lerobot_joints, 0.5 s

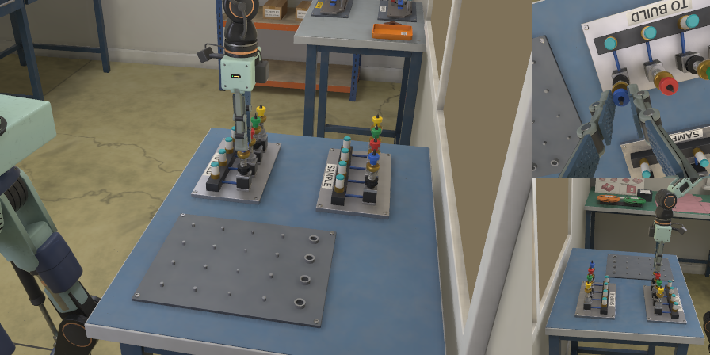R joints -39 36 -10 96 8 48 18, 475 273 120, 0 0 -100, -13 99 0, 20. Torso joints 398. Base. Camera 863 -750 673, -27 82 -51, 95 31 0
{"j1.pos": -39.2, "j2.pos": 36.4, "j3.pos": -10.4, "j4.pos": 96.3, "j5.pos": 8.3, "j6.pos": 47.9, "j7.pos": 17.8, "grip.pos": 15, "t1.pos": 397.5, "forward.pos": 0.0, "left.pos": 0.0, "turn_left.pos": 0.0}

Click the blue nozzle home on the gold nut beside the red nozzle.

{"j1.pos": -39.3, "j2.pos": 36.3, "j3.pos": -10.5, "j4.pos": 96.1, "j5.pos": 8.2, "j6.pos": 48.2, "j7.pos": 17.8, "grip.pos": 27, "t1.pos": 397.8, "forward.pos": 0.1, "left.pos": 0.1, "turn_left.pos": 0.0}
